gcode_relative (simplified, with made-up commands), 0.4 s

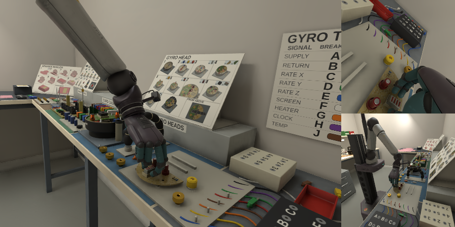R 467 -255 838, 0 0 -100, -1 -100 0, 26, tips 15 26 124, 24 67 125, 7 67 125, -10 41 65, -22 40 58. Base. Camera 165 -587 1081, 72 66 -21, 68 -73 7

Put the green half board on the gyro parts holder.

G91 G1 X4.6 Y20.2 Z48.3 A0.0 B0.1 C6.5 S38.1
M100 (thumb) 0.0 -6.1 0.0
M100 (index) 0.0 5.9 0.0
M100 (middle) 0.0 5.9 0.0
M100 (little) -0.4 -1.1 0.8
